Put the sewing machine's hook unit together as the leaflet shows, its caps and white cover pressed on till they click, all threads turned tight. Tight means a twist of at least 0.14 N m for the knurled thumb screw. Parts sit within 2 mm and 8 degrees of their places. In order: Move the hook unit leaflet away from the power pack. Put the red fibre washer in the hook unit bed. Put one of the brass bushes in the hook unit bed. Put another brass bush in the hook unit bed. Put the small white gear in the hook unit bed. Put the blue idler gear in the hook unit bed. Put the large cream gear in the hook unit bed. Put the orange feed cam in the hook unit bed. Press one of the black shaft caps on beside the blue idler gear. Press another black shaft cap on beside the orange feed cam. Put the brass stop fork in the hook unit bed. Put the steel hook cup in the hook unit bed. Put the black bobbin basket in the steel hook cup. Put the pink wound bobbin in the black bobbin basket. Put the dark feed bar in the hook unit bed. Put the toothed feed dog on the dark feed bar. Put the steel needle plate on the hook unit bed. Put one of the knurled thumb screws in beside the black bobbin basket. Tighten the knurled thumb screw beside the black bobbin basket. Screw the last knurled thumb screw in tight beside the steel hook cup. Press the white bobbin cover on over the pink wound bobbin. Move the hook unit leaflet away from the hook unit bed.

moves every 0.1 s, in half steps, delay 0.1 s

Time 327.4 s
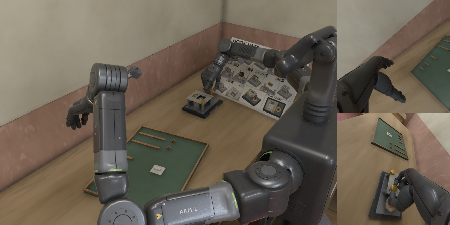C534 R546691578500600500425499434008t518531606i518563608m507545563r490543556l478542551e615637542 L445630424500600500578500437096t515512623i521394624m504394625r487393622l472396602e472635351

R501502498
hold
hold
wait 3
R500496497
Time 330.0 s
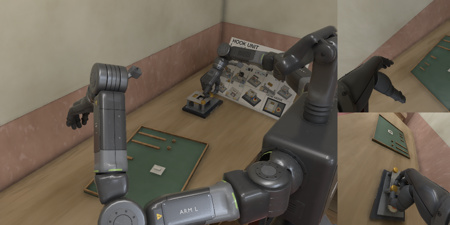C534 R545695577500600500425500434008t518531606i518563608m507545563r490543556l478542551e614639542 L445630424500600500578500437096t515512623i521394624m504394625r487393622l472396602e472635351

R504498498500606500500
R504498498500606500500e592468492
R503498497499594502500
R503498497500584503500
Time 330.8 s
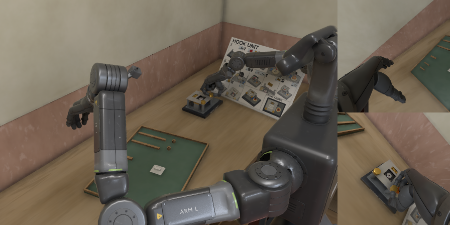C534 R546695577500600499412500547008t517531606i518563608m507545563r490543556l478542551e640630540 L445630424500600500578500437096t515512623i521394624m504394625r487393622l472396602e472635352

R501498496501584498500
R501498496501592498500
R501498496501598498500
R499498494500606497500e420492510
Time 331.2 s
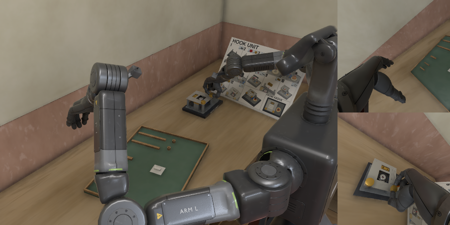C534 R546695577499600500452500588008t517531606i518563608m507545563r490543556l478542551e634630541 L445630424500600500578500437096t515512623i521394624m504394625r487393622l472396602e472635352

R499498494500608497500
R499498494501612498500e395490502
R499498494501610498500
R498498496500608497500t501506498i501493497
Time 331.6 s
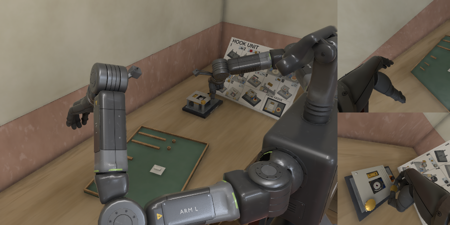C534 R546695577499600500522500598008t517531606i518563608m507545563r490543556l478542551e616629542 L445630424500600500578500437096t515512623i521394624m504394625r487393622l472396602e472635352

R498498496498576499500t500502499i500497499
Rt500499500i500501500
hold
R501498498500494497500t501498500i500501500
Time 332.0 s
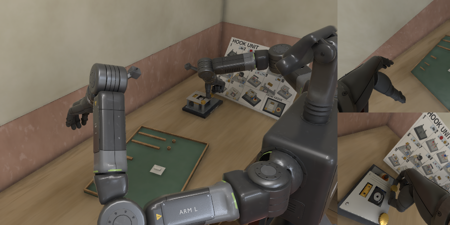C534 R546695576499600500560501580009t517530606i518564608m507545563r490543556l478542551e607630541 L445630424500600500578500437096t515512623i521394624m504394625r487393622l472396602e472635351

R501498498501458498500t500499500
R503498500500416500500e576488508
R504496501500386500500
R504496501500378500500
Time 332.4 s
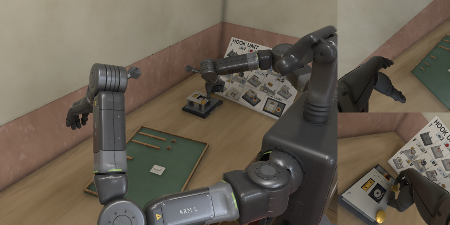C534 R546695577500600500528500596011t517529606i517566608m507545563r490543556l478542551e619629542 L445630424500600500578500437096t515512623i521394624m504394625r487393622l472396602e472635351

R503498500500378500500i500499499e607504495
R502498501500380503500
R502498501500390503500e570498490
R502498501500404503500
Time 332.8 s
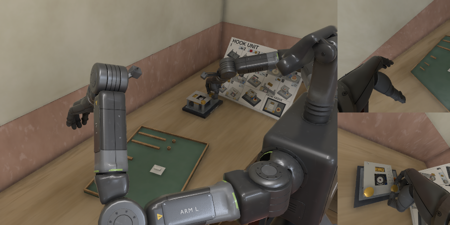C534 R546695577501600499450501586011t517529606i517565608m507545563r490543556l478542551e636630541 L445630424500600500578500437096t515512623i521394624m504394625r487393622l472396602e472635351

R500496500502416501500i500499500
R502498501500422500500
R500496503499424502500
R500496503499426502500i500499500
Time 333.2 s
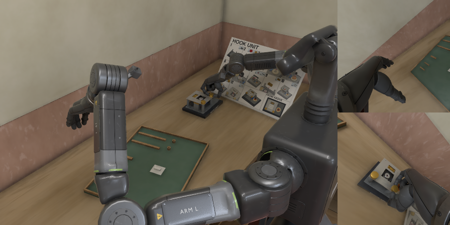C534 R546695577501600500411501546011t517529606i517565608m507545563r490543556l478542551e639631540 L445630424500600500578500437096t515512623i521394624m504394625r487393622l472396602e472635351

R500496500502422501500e477532507
R498496499502416501500i500499500e462548508
R498498499500408503500e445554507
R500498497499400502500
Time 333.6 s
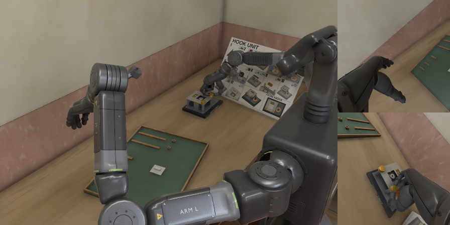C534 R546695577500600500400500494010t517529606i518564608m507545563r490543556l478542551e633639541 L445630424500600500578500437096t515512623i521394624m504394625r487393622l472396602e472635352

R500498497500392500500
R498498496500412500500t500505500m499499512r500497510l501497509
R500498497500452500500
R503496497501488498500t500501499i500498499m500500508l500499506
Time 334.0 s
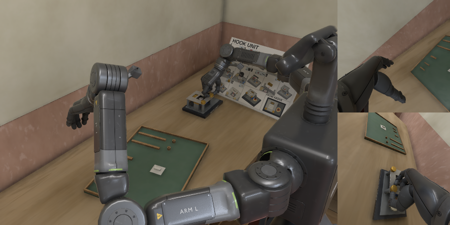C534 R545695577499600499422499437008t517530607i518564608m506543569r490540561l479539556e615642542 L445630424500600500578500437096t515512623i521394624m504394625r487393622l472396602e472635352

R503496497503502500500t501504498i501495498m500501500r500501500l500501500
R501498498501528498500t501507497i502492497m500500497r500500497l501500497
R503498500501568498500t501508497i501493497m500500497r500500497l501500497
R503498500500598500500t501509497i501493497m500500497r500500497e612486496
